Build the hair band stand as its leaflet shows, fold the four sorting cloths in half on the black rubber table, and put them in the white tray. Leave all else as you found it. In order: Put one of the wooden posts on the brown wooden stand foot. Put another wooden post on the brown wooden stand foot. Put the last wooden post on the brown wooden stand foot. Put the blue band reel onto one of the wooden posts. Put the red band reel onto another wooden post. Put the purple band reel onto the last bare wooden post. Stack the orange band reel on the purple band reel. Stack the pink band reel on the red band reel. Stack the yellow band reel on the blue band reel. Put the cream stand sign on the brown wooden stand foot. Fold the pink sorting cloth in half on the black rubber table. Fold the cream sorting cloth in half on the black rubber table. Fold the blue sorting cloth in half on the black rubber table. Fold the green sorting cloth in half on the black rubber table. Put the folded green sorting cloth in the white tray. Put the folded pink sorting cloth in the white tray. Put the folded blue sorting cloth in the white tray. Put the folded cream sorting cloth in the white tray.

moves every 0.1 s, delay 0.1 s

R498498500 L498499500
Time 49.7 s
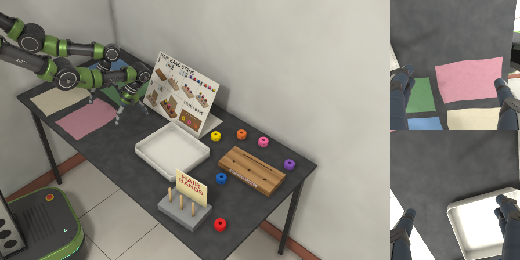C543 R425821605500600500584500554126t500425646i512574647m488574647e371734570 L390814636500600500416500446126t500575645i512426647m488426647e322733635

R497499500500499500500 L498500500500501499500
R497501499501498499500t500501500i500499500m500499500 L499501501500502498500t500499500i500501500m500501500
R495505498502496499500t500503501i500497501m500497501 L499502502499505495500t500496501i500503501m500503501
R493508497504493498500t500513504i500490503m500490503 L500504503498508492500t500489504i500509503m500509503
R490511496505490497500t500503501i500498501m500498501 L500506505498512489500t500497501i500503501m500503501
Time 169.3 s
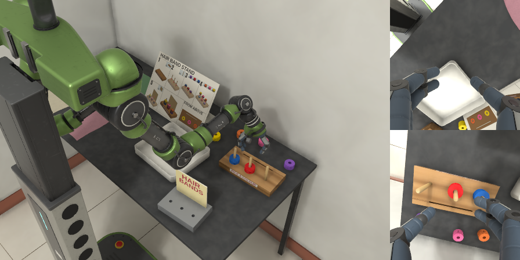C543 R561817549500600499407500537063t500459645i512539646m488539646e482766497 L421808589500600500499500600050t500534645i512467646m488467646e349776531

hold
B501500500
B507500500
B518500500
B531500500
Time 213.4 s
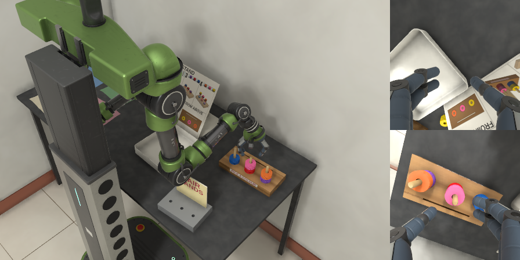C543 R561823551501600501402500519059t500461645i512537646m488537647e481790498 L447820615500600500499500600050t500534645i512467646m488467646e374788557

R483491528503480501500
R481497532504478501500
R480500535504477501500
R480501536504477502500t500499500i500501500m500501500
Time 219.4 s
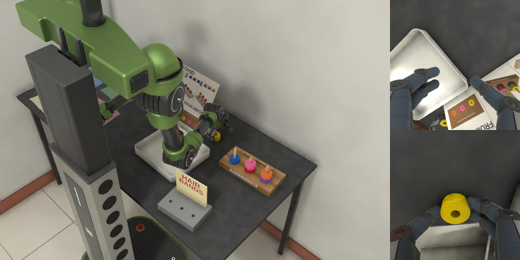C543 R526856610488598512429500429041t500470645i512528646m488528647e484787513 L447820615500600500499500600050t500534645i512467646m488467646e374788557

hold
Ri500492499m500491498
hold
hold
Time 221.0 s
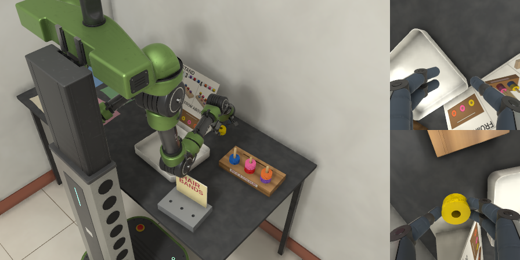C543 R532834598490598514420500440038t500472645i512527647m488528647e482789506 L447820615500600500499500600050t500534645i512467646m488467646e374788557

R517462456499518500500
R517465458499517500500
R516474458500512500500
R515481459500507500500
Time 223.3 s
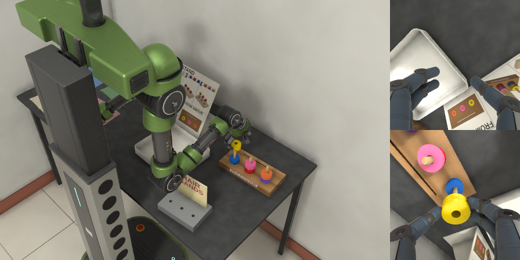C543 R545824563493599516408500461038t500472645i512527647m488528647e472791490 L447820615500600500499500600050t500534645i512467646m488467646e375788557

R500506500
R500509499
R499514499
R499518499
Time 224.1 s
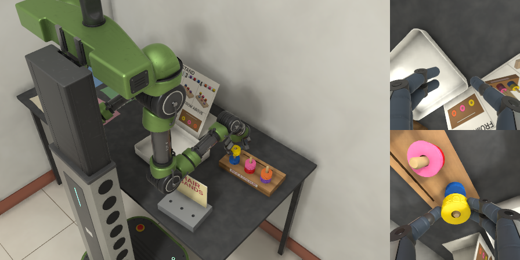C543 R545834563493599516408500461038t500472645i512527646m488528647e471791489 L447820615500600500499500600050t500534645i512467646m488467646e375788557

R499519499
R499513499
R500507500
hold
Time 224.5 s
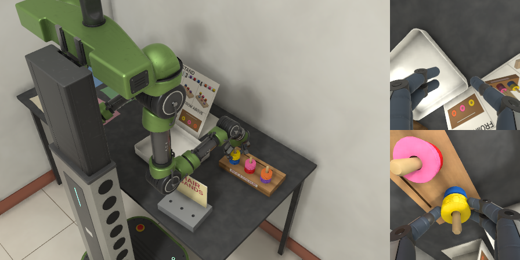C543 R545840563493599516408500461039t500472645i512527646m488528647e471791488 L447820615500600500499500600050t500534645i512467646m488467646e375788557

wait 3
Rt500505499i500496499m500495499
Rt500499500i500499500m500499500
Rt500499500i500502500m500502500
Rt500498500i500503500m500503500
Rt500497500i500504500m500504500
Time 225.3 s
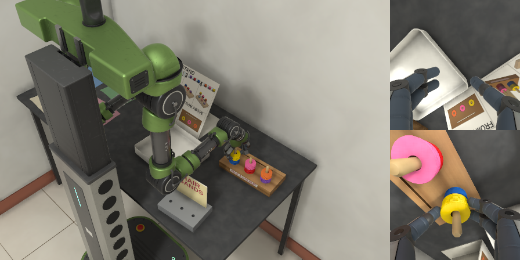C543 R545840563493599516408500461042t500469645i512528646m488529647e471791488 L447820615500600500499500600050t500534645i512467646m488467646e375788557

Rt500494500i500506500m500506500
hold
Ri500504500
Ri500503501
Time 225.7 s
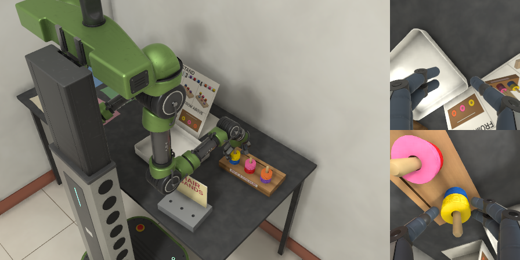C543 R545840563493599516408500461053t500464645i512534646m488535647e471791488 L447820615500600500499500600050t500534645i512467646m488467646e375788557

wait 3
R499497499t500499500m500501500
R499493499t500498500i500502500m500502500
R499486499
R499479499t500496500i500503500m500503500
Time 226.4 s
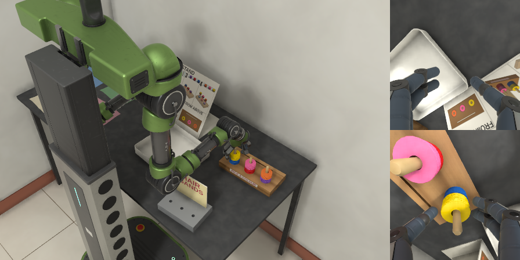C543 R545839563493599516408500461057t500463645i512537647m488536647e471791488 L447820615500600500499500600050t500534645i512467646m488467646e375788557

R499472499m500503500
R499467500t500496500i500504500m500504500
R499465499i500503500
R499464499t500497500i500503500m500503500
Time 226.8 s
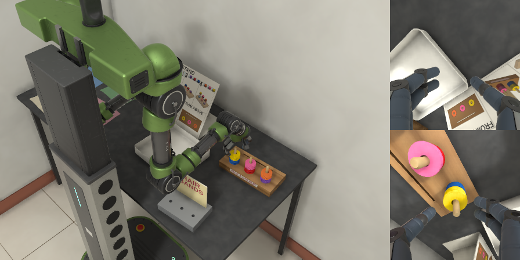C543 R545831563493599516408500461064t500459645i512540647m488540647e471791489 L447820615500600500499500600050t500534645i512467646m488467646e375788557

R499466499i500502500
R499469499m500502500
R499476500
R499483500
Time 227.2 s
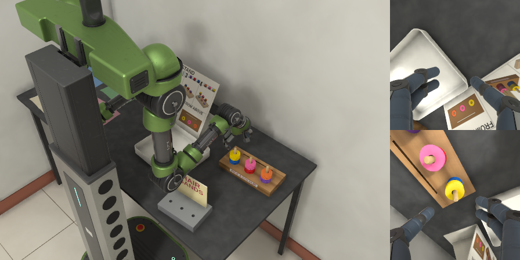C543 R545821563493599516408500461068t500457645i512542647m488542647e473791490 L447820615500600500499500600050t500534645i512467646m488467646e375788557

R499490499
hold
hold
hold
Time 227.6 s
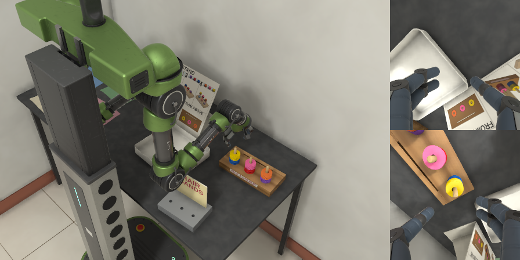C543 R545817563493599516408500461068t500457645i512542647m488542647e474791491 L447820615500600500499500600050t500534645i512467646m488467646e375788557

hold
B497497500
B488490500
B475480500
B464471500
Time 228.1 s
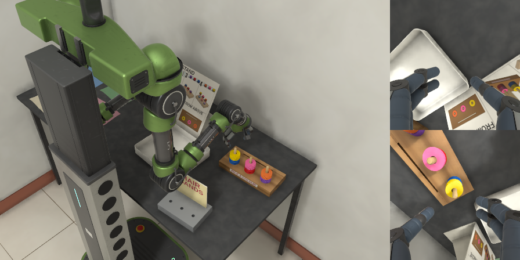C543 R545817562493599515408500461069t500457645i512542647m488542647e474791489 L447821613500600499499501600050t500534645i512467646m488467646e374788555

B459466500
B458466499
B462470499
R501501505 B472477500
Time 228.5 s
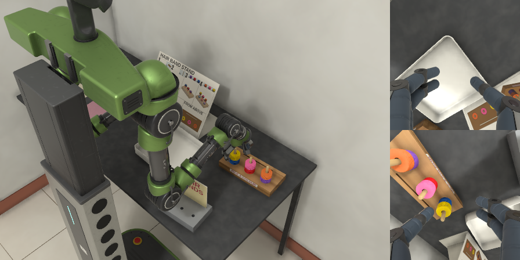C543 R543817538493598516408500461069t500457645i512542647m488542647e471791467 L445820590500600500499500600050t500534645i512467646m488467646e372788534

B485487500
hold
hold
hold
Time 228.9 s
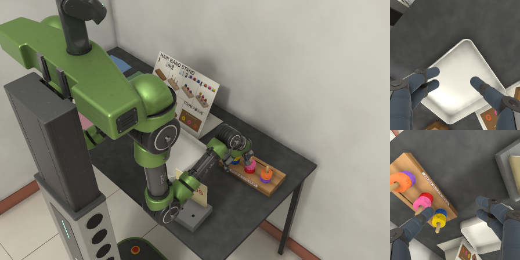C543 R542817528493598516408500461069t500457645i512542647m488542647e471791457 L444820580500600500499500600050t500534645i512467646m488467646e372788523

hold
hold
hold
hold
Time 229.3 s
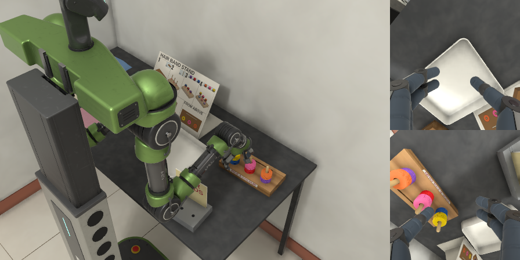C543 R542817530493599515408500461069t500457645i512542647m488542647e471791458 L444820582500600500499500600050t500534645i512467646m488467646e371788524

hold
hold
hold
hold
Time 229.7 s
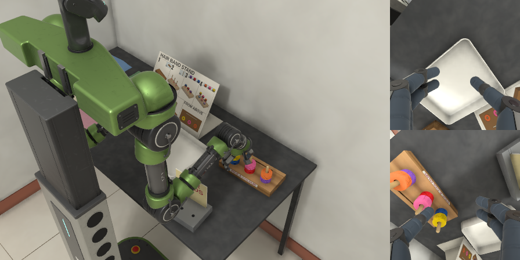C543 R542817529493599516408500461069t500457645i512542647m488542647e471791458 L444820581500600500499500600050t500534645i512467646m488467646e372788524

hold
R502499497500501500500t500498500i500502500m500501500 L501497495500502500500
R507499495499502500500t500496500i500504500m500504500 L503495492500504500500
R515499492498503499500 L507490484500507500500t500495500i500504500m500504500
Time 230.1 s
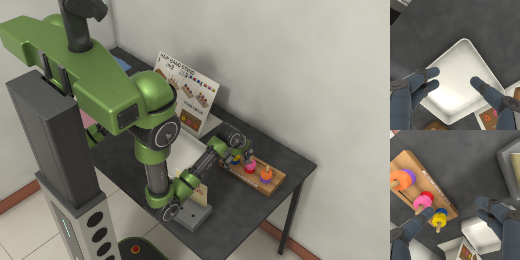C543 R542817529493599516408500461069t500456645i512542647m488543647e471791458 L444820581500600500500500600050t500534645i512467646m488467646e371788524

R522498488497504499500t500497500i500504500m500504500 L511486476500511500500t500497500i500503500m500503500
R530497483497506499500t500496500i500504500m500504500 L515481467500515500500t500490498i500508499m500508499
R535497480496508499500i500504500m500504500 L518477461500517500500t500499500i500502500m500502500
R539497478496508499500t500495500i500505500m500505500 L520476457500519500500t500494499i500505499m500505499
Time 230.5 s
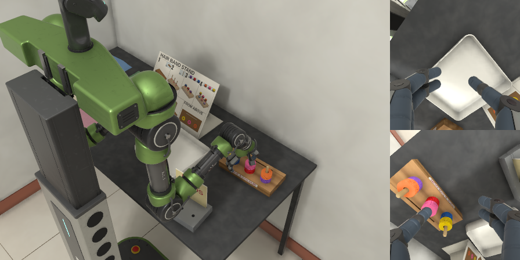C543 R548817526494599513406499465077t500452645i512547647m488547647e473791460 L447817575500600500510500600042t500530645i512470646m488470646e370788526

R540496478495509498500 L522476456500519499500t500502501i500499500m500499500
R540497478495509498500t500494500i500506500m500506500 L523479456499518499500i500500501m500500501
R540496478495509498500t500496500i500504500m500504500 L525483456499516500500t500502501i500499501m500499501
R541496477495508498500t500494501i500506500m500506500 L527487456499514500500t500497500i500503500m500503500
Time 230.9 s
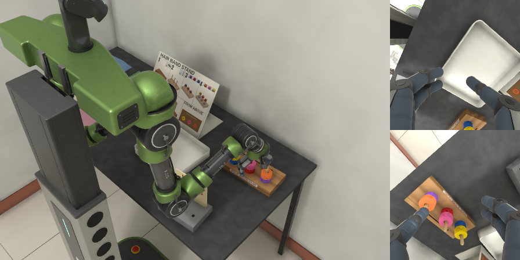C543 R561816520496600509404499474088t500447645i512552647m488552647e479790464 L454809561500600501529499596038t500528645i512473646m488473646e371788531

R541497477495508498500 L530491456500511500500t500499500i500502500m500502500
R541497478496508498500t500494500i500507500m500507500 L532495456500509500500t500494499i500505499m500505499
R541498478496509498500m500505500 L533497456499509500500t500501500i500499500m500499500
R541499479496508499500t500494500i500507500m500506500 L534499457499508500500t500500501i500500501m500500501
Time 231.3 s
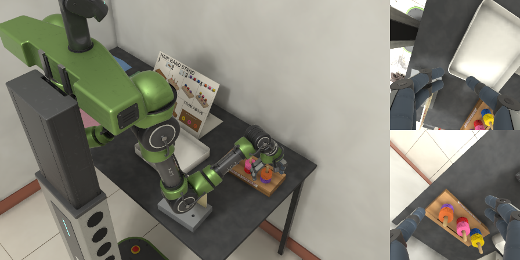C543 R574815513499600504402499482100t500441646i512558647m488558647e487789467 L463806548500600501542499591034t500526645i512475646m488475646e380790535

R541500480496507499500t500495500m500504500 L534499457499508500500i500499500m500499500
R541501481497506499500t500493500i500506500m500506500 L534499457499508499500t500496499i500503499m500503499
R541502482499505499500 L533499457499508499500t500499500i500501500m500501500
R542504482500505499500t500494500i500506500m500506500 L533499457499508499500t500495498i500504499m500504499
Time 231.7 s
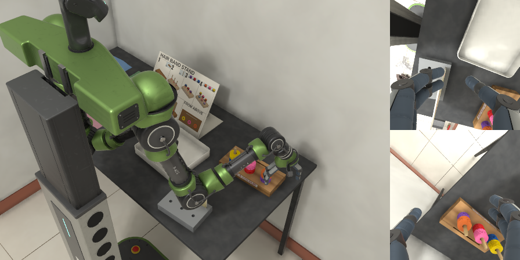C543 R587816506499600501400500491114t500434646i512565647m488564647e496786469 L475806535500600500550500587033t500526646i512475646m488475646e391791535

R542504483500504499500m500505500 L533500458500508500500t500500501i500501501m500501501
R539504485500503499500t500495500i500505500m500505500 L531500460500508500500t500496499i500503499m500503499
R535504487500503499500t500496500i500504500m500504500 L528499465500507500500t500502501i500500501m500500501
R526503490 L521499473499505499500
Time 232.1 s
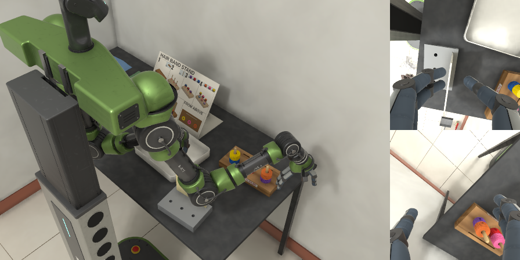C543 R601817501500600500400500495126t500427646i512572647m488572647e505783470 L485806521500600500557500582028t500523645i512477646m488477646e403790531

R518502493 L514499481499504499500
R509500496500501500500 L507499489
hold
hold
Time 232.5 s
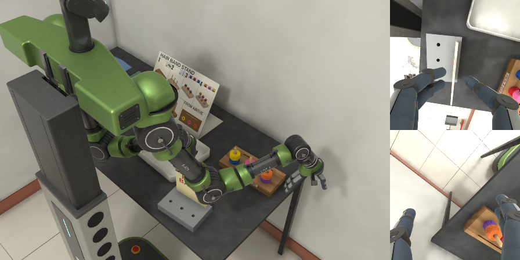C543 R608819498500600500400500497126t500425646i512575647m488574647e510781471 L491806514500600500561500579030t500524645i512477647m488477647e408789528

L499500500500500500500
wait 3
L498499500
L497499500
R497499501 L496498500
hold
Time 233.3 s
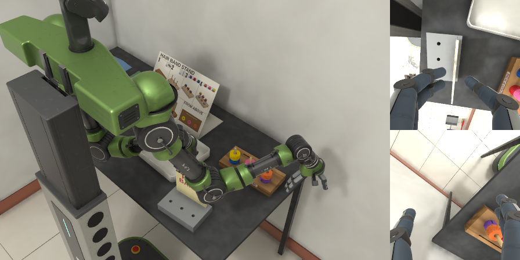C543 R608819498500600500400500497126t500425646i512575647m488574647e511780471 L492806514500600500562500579030t500524645i512477647m488477647e409789528

hold
hold
R499498500
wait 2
L499502500t500499500
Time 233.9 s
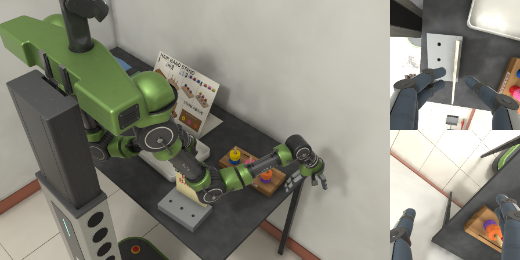C543 R608818498500600500400500497126t500425646i512575647m488574647e510781471 L491806514500600500562500579030t500524645i512477647m488477647e409789528

L499505500i500501500m500501500
L498511500t500496499i500504499m500504499
L498517500t500497500i500503500m500503500
L498522500t500493498i500506498m500506498
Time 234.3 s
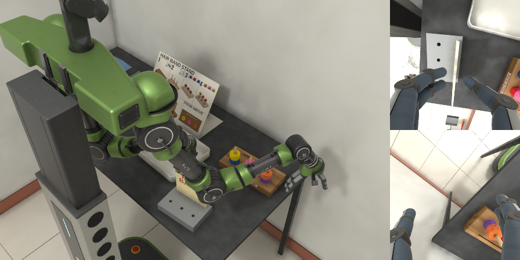C543 R608818498500600500400500497126t500425646i512575647m488574647e510780471 L491808514500600500562500579026t500522645i512479647m488479647e408789528

L499526500t500498500i500502500m500502500
L499529500500499500500t500494498i500506498m500506498
L499529500t500500501i500501501m500501501
L499528500t500495499i500504499m500504499
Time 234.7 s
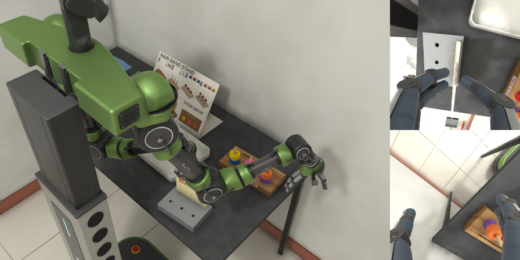C543 R608818498500600500400500497126t500425646i512575647m488574647e510780471 L491816514500600500561500579016t500517644i512484646m488484646e405790529

L499524500t500501501i500499501m500499501
L499519500t500497499i500503499m500503499
L498513500t500502501i500498501m500498501
L498507500t500502501
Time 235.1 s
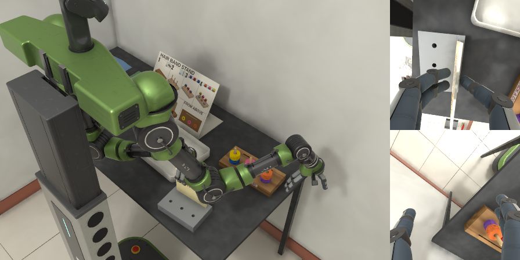C543 R608818498500600500400500497126t500425646i512575647m488574647e510780471 L491823514500600500561500579013t500516644i512485646m488485646e403790530

Li500498501m500498501
L499501500
hold
hold
hold
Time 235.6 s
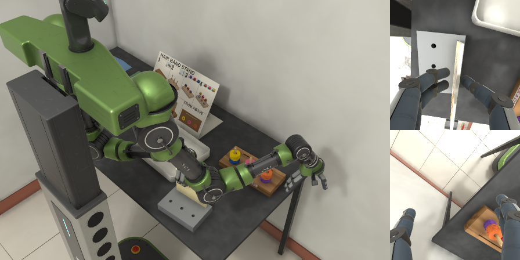C543 R608818498500600500400500497126t500425646i512575647m488574647e510780471 L491825514500600500561500579017t500518645i512483647m488483647e403790530

hold
Lt500496500i500504500m500504500
Li500505500m500505500
Lt500495500i500505500m500505500
Lt500495500i500505500m500505500
Lt500495500i500505500m500505500
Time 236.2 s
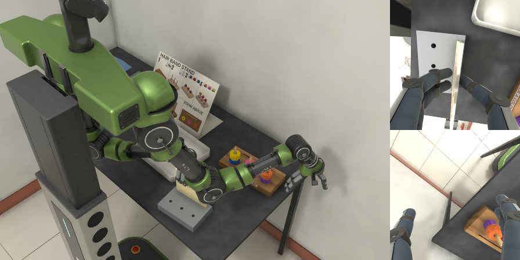C543 R608818498500600500400500497126t500425646i512575647m488574647e510780471 L491825514500600500561500579009t500513645i512488647m488488647e403790530

Lt500495500i500505500m500505500
Lt500495500i500505500m500505500
Lt500498499i500502499m500502499
Lt500494496i500505497m500505497
Lt500489494i500509495m500509495
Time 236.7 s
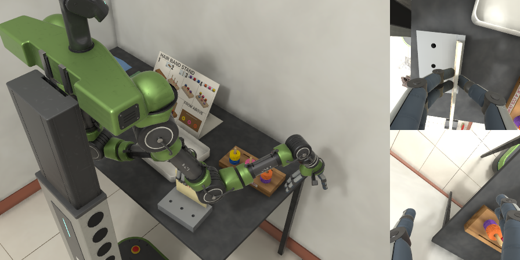C543 R608818498500600500400500497126t500425646i512575647m488574647e510780471 L491825514500600500561500579001t500510646i512491647m488491647e403790530

Lt500488494m500510496
Li500509496m500509496
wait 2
L498498500
L498496500
L498493500
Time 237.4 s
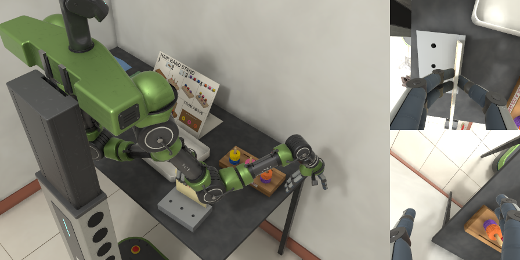C543 R608818498500600500400500497126t500425646i512575647m488574647e510780471 L491825514500600500561500579000t500509644i512492646m488492646e403790530

L499489500
L499484500
L499480500
L499478501
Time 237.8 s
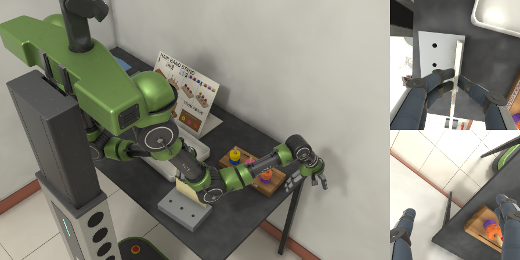C543 R608818498500600500400500497126t500425646i512575647m488574647e510780471 L491821514500600500561500579000t500509644i512492646m488492646e403790530

L500476501
L502475502
L505474504
L513474510
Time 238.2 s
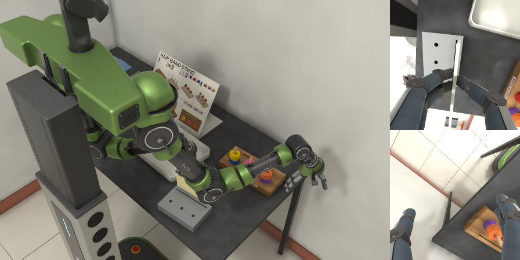C543 R608818498500600500400500497126t500425646i512575647m488574647e510780471 L492814514500600500561500579000t500508644i512492646m488492646e405789529

L522474516500501500500
L531475522
L536476525
L538476527500502499500
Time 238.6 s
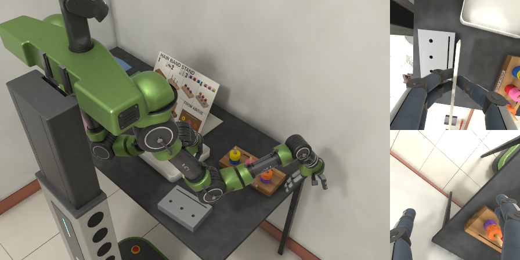C543 R608818498500600501400500497126t500425646i512575647m488574647e510780471 L499806519500600500561500579000t500508644i512492646m488492646e412788528

L539476528
L539476528
L539477528
L539477528501502500500
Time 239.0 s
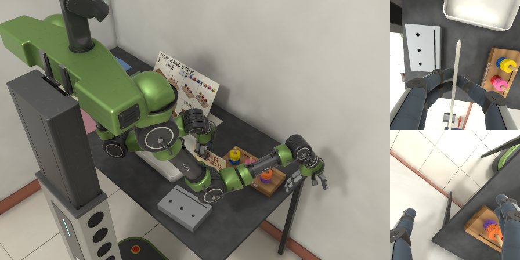C543 R608818498500600500400500497126t500425646i512575647m488574647e510781471 L512799527500600500563500578000t500508644i512492646m488492646e424785528

L539477528
L539479528
L538482527500501499500
L538487527
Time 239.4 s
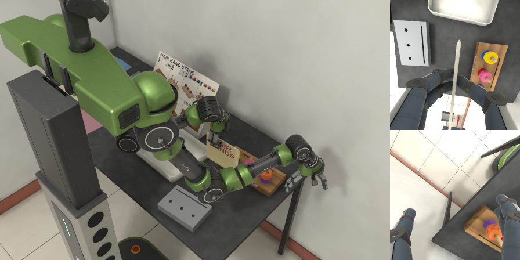C543 R608818498500600500400500497126t500425646i512575647m488574647e510781471 L525793536499600500564500577000t500508644i512492646m488492646e437779530

L537492527
L537496527
L537498527
L537499526
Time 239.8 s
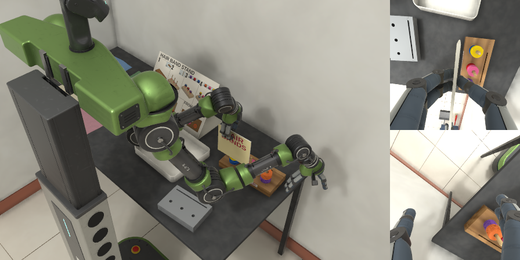C543 R608818498500600500400500497126t500425646i512575647m488574647e510781471 L537791545500600500564500577000t500508644i512492646m488492646e447773533

L537499526
L536499526
L536498527
L536498526
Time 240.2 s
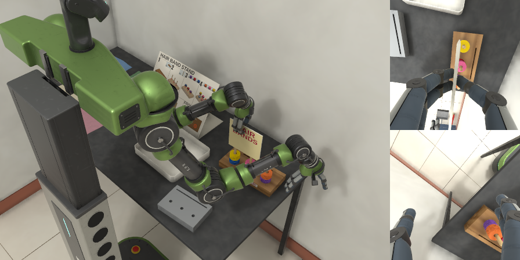C543 R608818498500600500400500497126t500425646i512575647m488574647e510781471 L549791553499600500564500577000t500508644i512492646m488492646e455766536

L536498526
L534500525
L532502524
L525509519
